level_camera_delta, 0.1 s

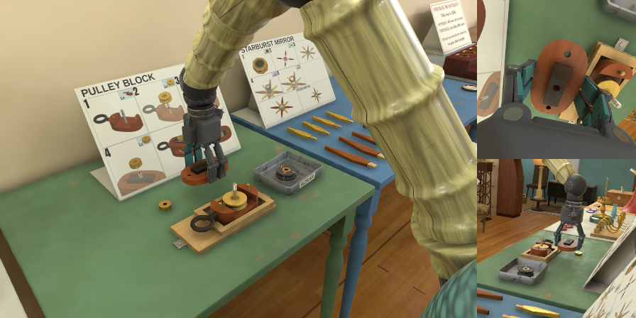R -90 490 803, 0 100 0, 70 0 -71, 77. Camera 569, -1 50 87, 100 1 0

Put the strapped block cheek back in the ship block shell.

R523467474500496500490
